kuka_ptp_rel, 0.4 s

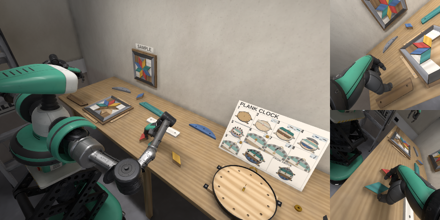R joints 90 89 -74 109 126 -81 -71, 408 -326 60, -1 0 -100, 1 100 0, 32, tips 15 14 125, 15 79 125, 7 43 74, -10 40 66, -22 39 59. L joints 117 106 -74 125 92 -81 19, 403 415 186, 1 0 -100, -100 0 -1, 28, tips 15 -17 124, 15 -77 126, 6 -43 74, -10 -40 66, -22 -39 59. Torso joints 173. Base. Camera -97 -832 764, 64 52 -57, 64 -77 2

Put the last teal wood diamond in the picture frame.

R: PTP_REL {A1 -1.95, A2 0.28, A3 -1.21, A4 0.22, A5 -0.83, A6 2.42, A7 -2.45}
R: GRIP(31.6)
L: GRIP(28.6)
